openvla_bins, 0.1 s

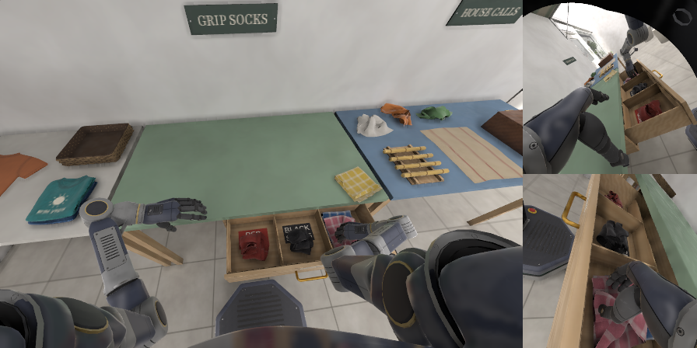R 381 303 775, 6 63 77, -96 -18 23, 40, tips 15 19 124, 21 74 125, 4 75 125, -12 75 122, -27 77 109. L -248 167 597, 41 47 78, -88 43 20, 96, tips 15 18 120, 21 -108 123, 4 -112 122, -12 -113 118, -28 -110 98. Base. Camera 1492, 0 -61 -79

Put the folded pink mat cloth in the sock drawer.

129 129 130 128 128 128 105 128 128 128 128 128 128 128 128 128 128 128 128 128 128 128 128 128 128 128 128 128 255 128 128 128 128 128 128 128 128 128 128 128 128 128 128 128 128 128 128
